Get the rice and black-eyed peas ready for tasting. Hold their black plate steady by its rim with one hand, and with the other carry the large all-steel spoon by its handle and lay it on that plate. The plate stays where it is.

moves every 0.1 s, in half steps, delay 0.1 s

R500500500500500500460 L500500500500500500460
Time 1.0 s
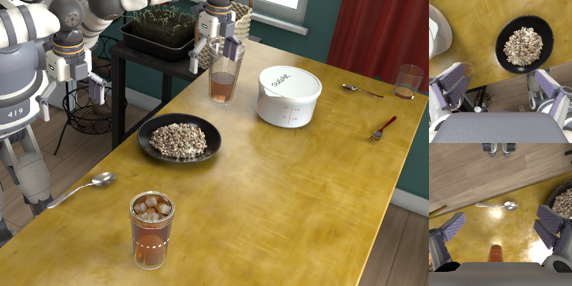C537 R436684511500600500572500570120e378639480 L515680569500600500429500430120e450637554

R500504498502504500460 L502504500498500502460
R499510492504512503460 L508512499497502504460
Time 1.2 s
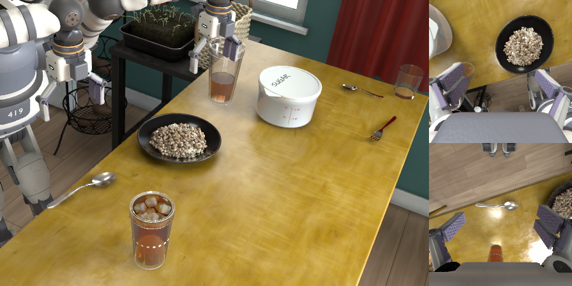C537 R436684511500600500572500569120e378639479 L515681569500600500429500430119e450637555

R498518484505522505500 L516522500495506505500
R497524477507530507500 L522530499493508507460
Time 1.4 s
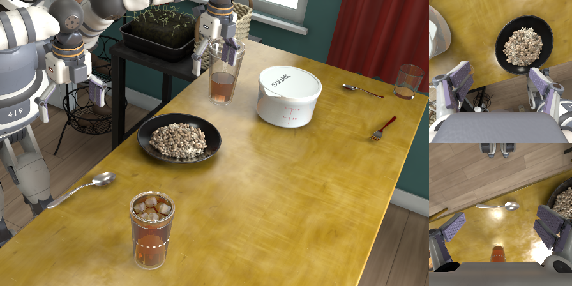C537 R436686509499600502577500564109e377639478 L516683569498600499427498431080e453637556

R496528473509534507460 L526534500491510509460
R496528473511538508460 L526536500490510511461
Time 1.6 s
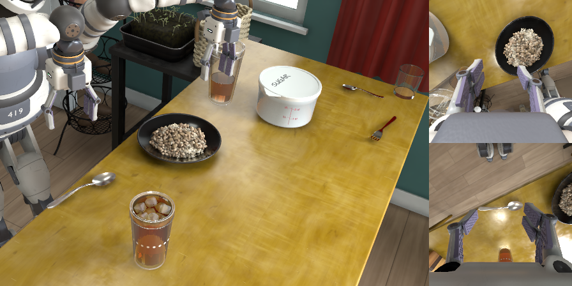C537 R436689507496600505584500555068e377641476 L519686569495600496425493434053e457638558

R496526473511538506464 L526534500490510511500
R496526473511538506500 L526534500490508511500
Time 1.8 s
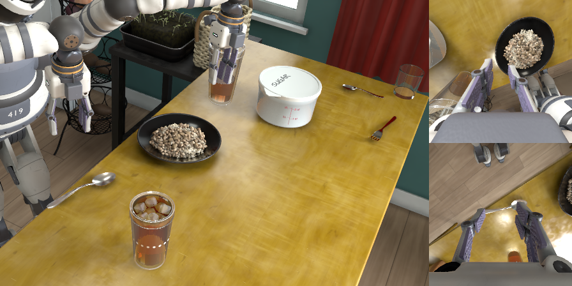C537 R435691505495599509589500546047e376642475 L521689569491599493424489436025e459638559

R496526473512538504500 L526534500491508509500
R498526475514538504500 L524532500491510509500
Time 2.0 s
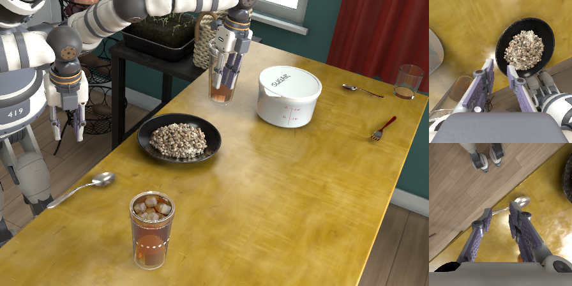C537 R435694502495599515595500531032e374644472 L524693569486599490422483439025e465641563

R497526477514538502500 L522532499492510511500
R497526479514538502500 L520532499492510511500
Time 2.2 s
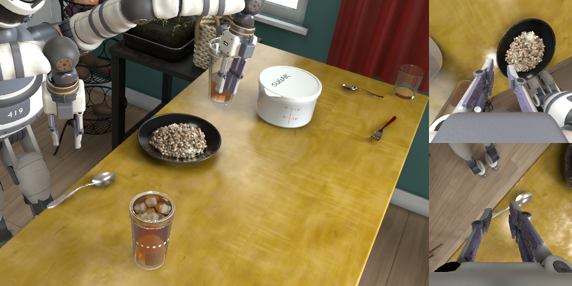C537 R435696500496598519598500521032e373646470 L526695569484598488421480442025e468642564

R497526479512538502500 L518532499492508511500
R499526482512538502500 L516530498490508511500
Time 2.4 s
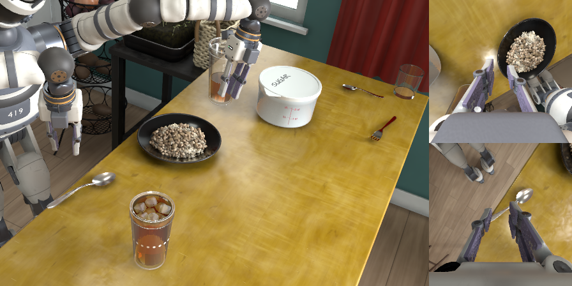C537 R434699497499597525600500505032e370648467 L528699569478596486420474446025e474646568

R500526484512538500500 L514530500490510511500
R500528484512538498500 L512532498492510511500
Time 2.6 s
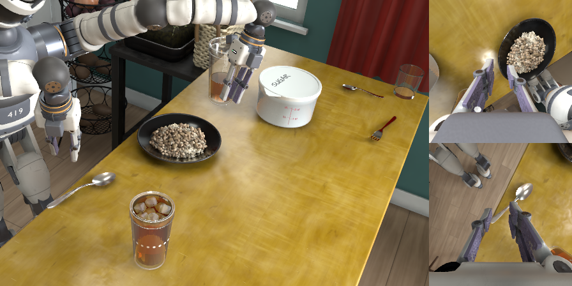C537 R434701496501596528600500495032e369649466 L529701569475595484420470448025e476647570

R502528486513538496500 L509532497492510511500
R502528488513538496500 L507532497492508511500
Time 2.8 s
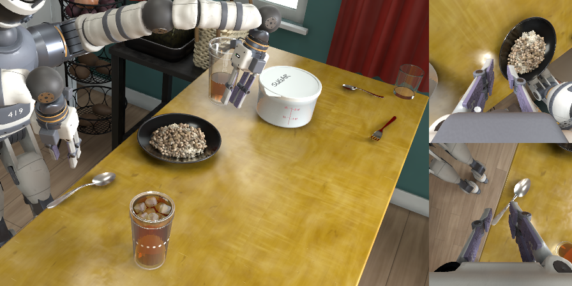C537 R434705494507594532598500478032e364652462 L531705569469593483419465453025e481653574

R503528492513538496500 L503530496492508511500
R503528494513538496500 L501530496492510511500
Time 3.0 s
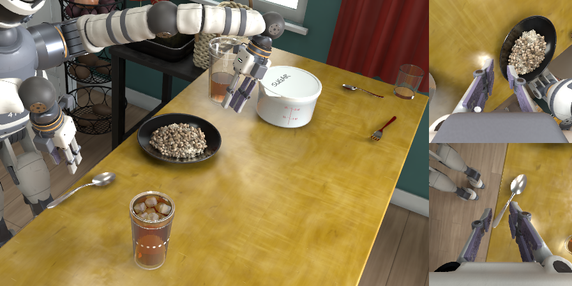C537 R435708493513593535594500466032e361653460 L531708568465592481419460456025e484656576

R505530495513538494500e470510487 L497532495492510511500
R505530497511538494500e469508489 L495532495494510513500
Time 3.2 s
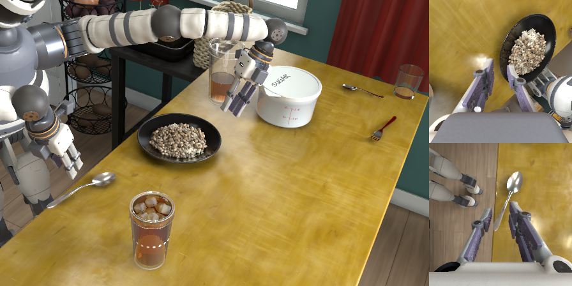C537 R435711493519591537589500453032e358655459 L531712568460590480420456460025e486660578

R504528499509536493500e471506491 L491528495494508511500
R504526501509532493500e477508492 L489526494494508511500
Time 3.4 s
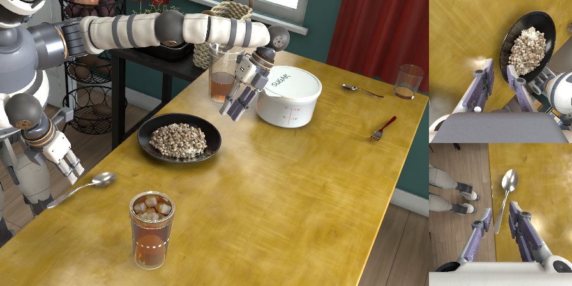C537 R436713493524590537584500445032e356655459 L530714567457588480420452463025e487662579

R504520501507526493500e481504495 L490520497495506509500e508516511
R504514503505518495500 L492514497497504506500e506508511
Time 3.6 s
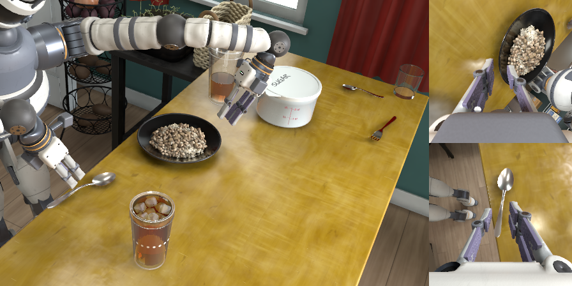C537 R436716493530588537577500436032e354656458 L529716567453586480421449466025e488664579

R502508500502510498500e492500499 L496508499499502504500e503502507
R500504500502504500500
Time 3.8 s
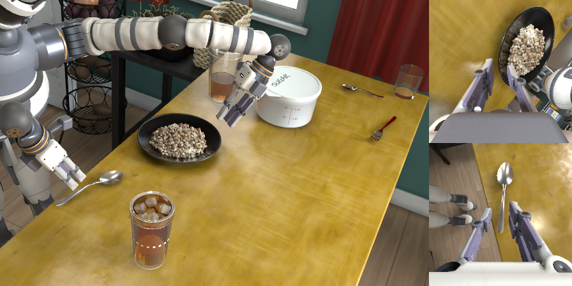C537 R436718493533587536573501432032e352658457 L528719567451585480422447467025e489667581

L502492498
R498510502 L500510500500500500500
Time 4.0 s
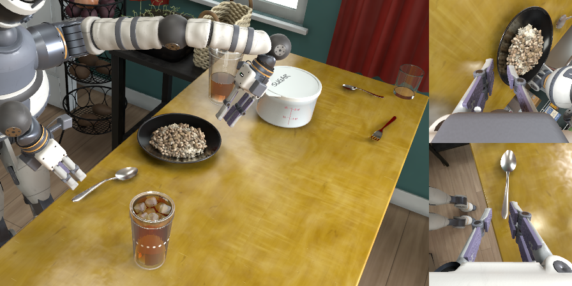C537 R437717493534587536573500431032e352656457 L528718567451585480422447467025e489666581

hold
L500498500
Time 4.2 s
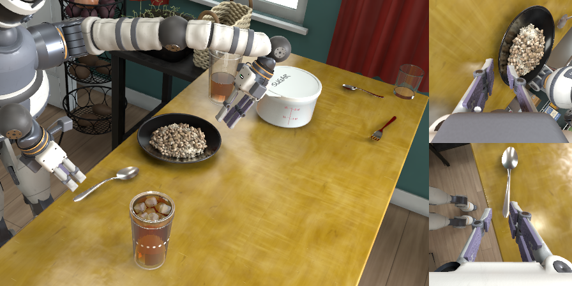C537 R437717493534587536573500431032e352656457 L528718566451585480422447468025e489666581

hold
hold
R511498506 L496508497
